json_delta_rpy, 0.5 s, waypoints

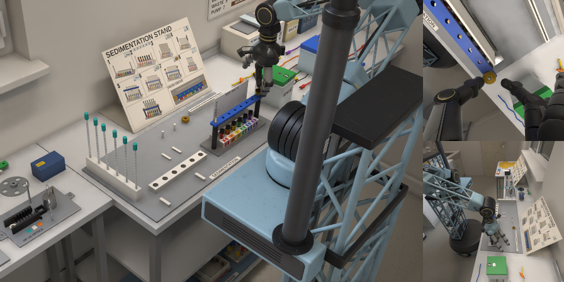R 486 -450 940, 0 1 -100, 79 -62 -1, 35, tips 0 -32 176, 30 124 157, 0 26 178, -30 122 160. Camera -420 968 1952, 49 -63 -60, -76 -65 6

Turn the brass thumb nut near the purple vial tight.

{"arm": {"position": {"x": 12.9, "y": 27.3, "z": 0.1}, "rotation": {"roll": -0.1, "pitch": -0.2, "yaw": 0.0}, "grip": 0.20, "thumb": {"thumb_x": 0.0, "thumb_y": 5.3, "thumb_z": -0.9}, "index": {"index_x": 0.0, "index_y": -0.1, "index_z": 0.1}, "middle": {"middle_x": 0.0, "middle_y": 0.7, "middle_z": 0.3}, "ring": {"ring_x": 0.0, "ring_y": 4.0, "ring_z": -4.0}}}
